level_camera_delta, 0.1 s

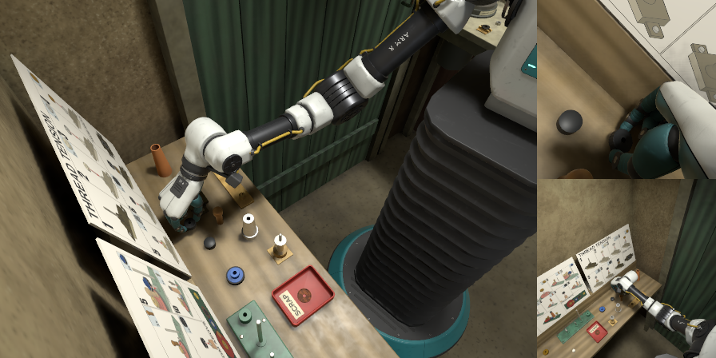R -196 739 419, 0 100 0, -70 0 -72, 12, tips 15 27 125, 16 64 126, 7 44 70, -10 40 61, -21 39 55. Base. Camera 774, -1 80 59, 100 1 0

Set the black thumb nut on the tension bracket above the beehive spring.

R500473502500486500488t501513497i501488497m500500497r500500497l501499499 B500500500
